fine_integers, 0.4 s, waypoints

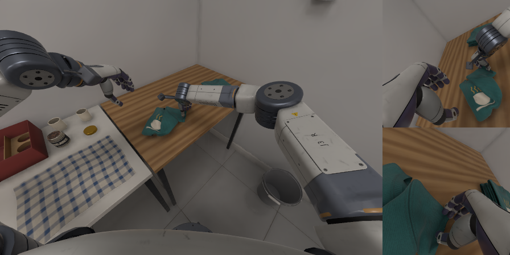R 682 91 27, 2 1 -100, 99 11 2, 35, tips 15 22 125, 21 72 125, 4 72 126, -13 73 122, -27 74 109. L 488 260 262, 25 -7 -97, -94 24 -26, 51, tips 15 -14 124, 21 -80 126, 4 -80 125, -13 -80 122, -27 -83 110. Base. Head 4 48. Camera 129 5 514, 67 5 -74, 7 -100 0
68226,9112,2677,20869,23283,316,3519,1519,2197,12452,2112,7197,12545,437,7234,12567,-1267,7276,12152,-2711,7443,10895,48789,25970,26203,-18171,23439,-3112,5143,1529,-1375,12431,2116,-7998,12564,372,-8036,12529,-1250,-8044,12153,-2744,-8291,10952,0,0,0,691,8389

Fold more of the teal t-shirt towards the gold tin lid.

68229,9113,1377,20842,23293,337,3507,1524,2198,12456,2115,7239,12547,434,7228,12570,-1269,7269,12154,-2707,7428,10894,48820,25963,26217,-18170,23440,-3119,5168,1544,-1351,12430,2113,-7971,12566,408,-7998,12527,-1246,-8015,12155,-2761,-8216,10953,-1,2,-3,689,8389
